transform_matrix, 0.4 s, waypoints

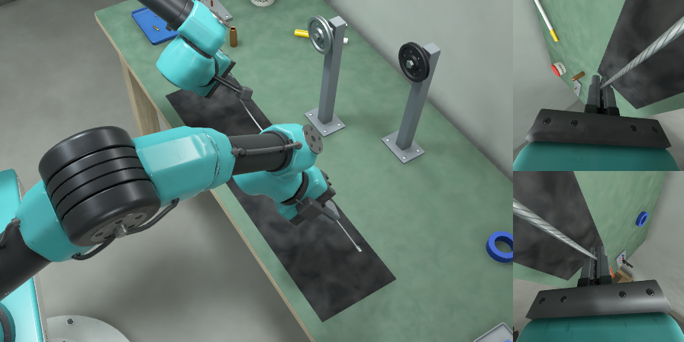R 711 -183 106, 63 -23 -75, 77 4 64, 2. L 639 213 109, 53 42 -74, -73 -22 -64, 2. Camera 376 -722 1064, 20 56 -80, 94 -34 0
right matrix: 0.117 0.770 0.627 0.711 0.973 0.038 -0.228 -0.183 -0.199 0.636 -0.745 0.106; gripper: 0.002
left matrix: 0.433 -0.732 0.526 0.639 -0.881 -0.223 0.416 0.213 -0.187 -0.644 -0.742 0.109; gripper: 0.002

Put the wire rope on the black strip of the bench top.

right matrix: -0.074 0.816 0.573 0.713 0.907 0.294 -0.302 -0.197 -0.415 0.497 -0.762 0.066; gripper: 0.000
left matrix: 0.251 -0.859 0.447 0.640 -0.878 -0.008 0.478 0.202 -0.408 -0.512 -0.756 0.069; gripper: 0.000
